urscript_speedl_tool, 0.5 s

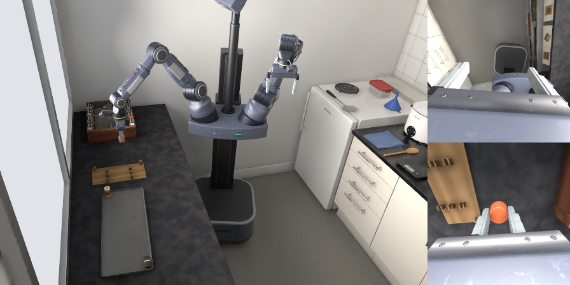R -440 1108 1668, 0 100 -1, -27 1 96, 33. L 342 731 1541, 0 100 0, -100 0 2, 110. Base. Camera 1248, 3 56 83, 100 -5 0

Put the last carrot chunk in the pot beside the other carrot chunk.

speedl(in_tool([0.022, 0.279, -0.027, -0.01, 0.00, -0.02]), a=5) # right
rq_move(182) # right
speedl(in_tool([0.000, 0.000, 0.000, 0.00, 0.00, 0.00]), a=5) # left
rq_move(0) # left
set_base([0.000, 0.000, 0.000])
